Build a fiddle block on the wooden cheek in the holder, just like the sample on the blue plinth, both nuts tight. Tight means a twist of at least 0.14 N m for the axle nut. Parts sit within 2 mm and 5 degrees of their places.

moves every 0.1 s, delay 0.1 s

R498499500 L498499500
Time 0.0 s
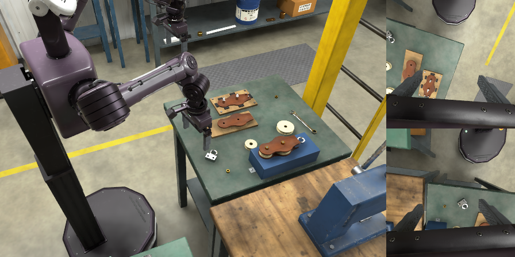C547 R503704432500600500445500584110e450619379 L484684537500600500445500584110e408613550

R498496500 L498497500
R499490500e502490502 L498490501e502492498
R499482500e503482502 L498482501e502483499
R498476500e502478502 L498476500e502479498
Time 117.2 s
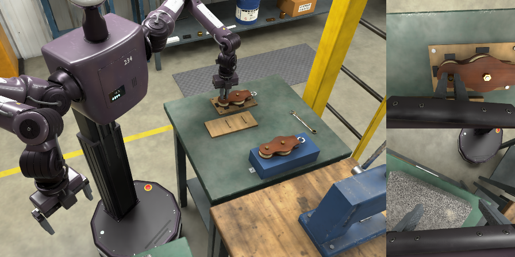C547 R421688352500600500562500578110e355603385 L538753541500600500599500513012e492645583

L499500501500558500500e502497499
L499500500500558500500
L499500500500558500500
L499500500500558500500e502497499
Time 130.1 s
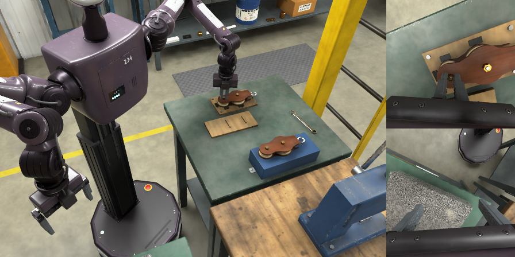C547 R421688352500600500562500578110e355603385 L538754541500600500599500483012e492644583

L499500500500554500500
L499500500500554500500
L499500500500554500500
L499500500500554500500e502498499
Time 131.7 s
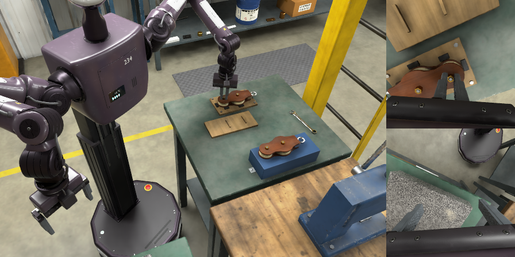C547 R421688352500600500562500578110e355603385 L538754541500600500402500520012e496638580

L499500500500510500500
hold
hold
L499500500500501500515
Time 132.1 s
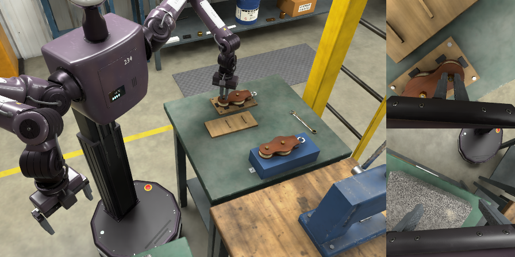C547 R421688352500600500562500578110e355603385 L538754541500600500407500536012e496637580

hold
hold
hold
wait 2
L499499501
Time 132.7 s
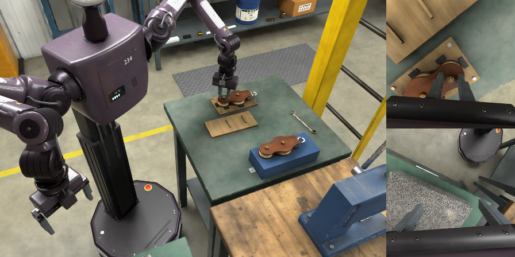C547 R421688352500600500562500578110e355603385 L538754540500600500407500536027e496638580

hold
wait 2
L499487501500499500540
L500473501500496500540
L500462504500492500540e480492507
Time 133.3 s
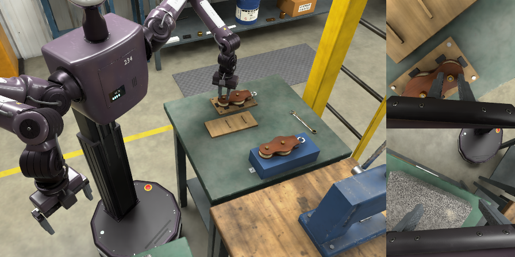C547 R421688352500600500562500578110e354603385 L538752541500600500407500536027e495637580

L501456507500489500540e477492507
L502458509500488500540e480492505
L503464511500490500540
L503472509500492500540e490490500
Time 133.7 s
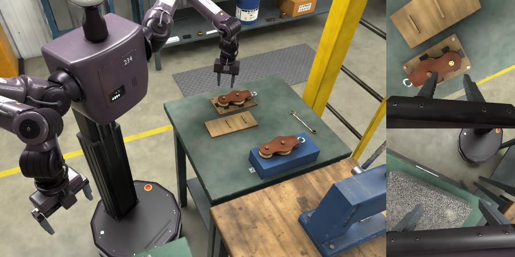C547 R421688352500600500562500578110e354603385 L539734543500600500402500522057e485633582

L503480507500494500538e495487497
L501490504e499491497
L499497501500499500500
hold
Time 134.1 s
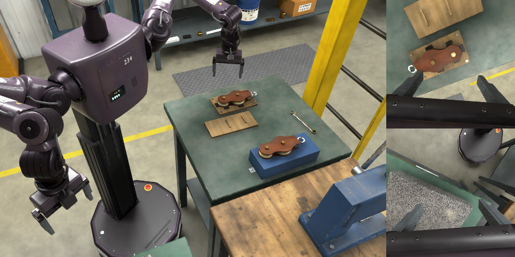C547 R421688352500600500562500578110e355603385 L541725546500600500401500513109e482628582

hold
hold
hold
hold
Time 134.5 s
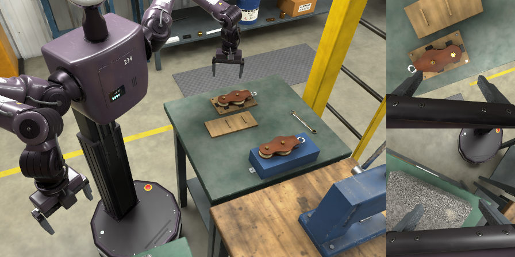C547 R421688352500600500562500578110e355603385 L540725546500600500401500512109e482628582

hold
hold
L499499501
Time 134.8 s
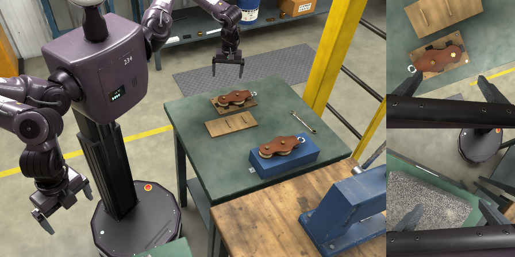C547 R421688352500600500562500578110e355603385 L541725546500600500401500513109e482628582

done
